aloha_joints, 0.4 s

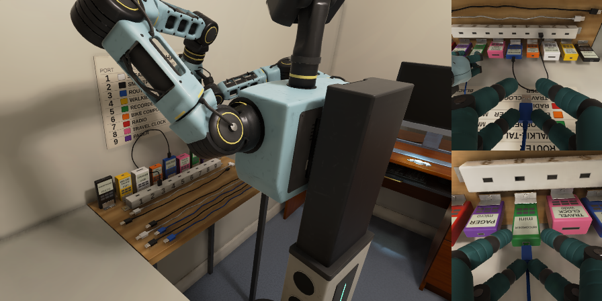R joints 101 24 -111 97 77 -64 -19, 543 -53 131, 37 5 -93, -11 99 0, 27, tips 19 -22 131, 19 22 131, -19 8 131, -19 -7 131. L joints 151 35 -115 120 115 -77 -7, 408 104 357, 39 6 -92, -14 99 0, 17, tips 19 16 131, 19 -17 131, -19 -15 131, -19 12 130. Torso joints 692. Base. Camera -322 557 579, 68 -60 -42, -65 -76 5
[2.634, 0.603, -2.009, 2.094, 2.010, -1.352, -0.129, 0.15, 0.019, 0.016, 0.131, 0.019, -0.017, 0.131, -0.019, -0.015, 0.131, -0.019, 0.012, 0.130, 1.765, 0.428, -1.933, 1.685, 1.340, -1.116, -0.336, 0.25, 0.019, -0.022, 0.131, 0.019, 0.022, 0.131, -0.019, 0.008, 0.131, -0.019, -0.007, 0.131, 0.692, 0.000, 0.000, 0.000]

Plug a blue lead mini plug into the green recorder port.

[2.631, 0.601, -2.011, 2.087, 2.009, -1.352, -0.134, 0.15, 0.019, 0.016, 0.131, 0.019, -0.017, 0.131, -0.020, -0.003, 0.126, -0.019, -0.001, 0.124, 1.755, 0.415, -1.966, 1.671, 1.334, -1.084, -0.328, 0.25, 0.019, -0.022, 0.131, 0.019, 0.022, 0.131, -0.019, -0.004, 0.124, -0.019, 0.002, 0.124, 0.691, 0.000, 0.000, 0.000]
